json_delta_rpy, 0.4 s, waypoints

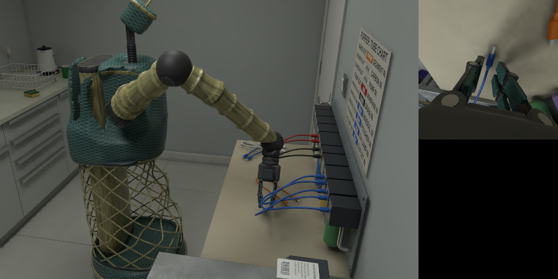R 708 -470 882, -3 -42 -91, 100 -7 0, 28. Base. Camera 676 -1685 1688, -14 90 -41, 99 15 0

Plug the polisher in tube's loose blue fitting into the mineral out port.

{"arm": {"position": {"x": -1.1, "y": -7.9, "z": -18.8}, "rotation": {"roll": 0.2, "pitch": 0.0, "yaw": 0.0}}}
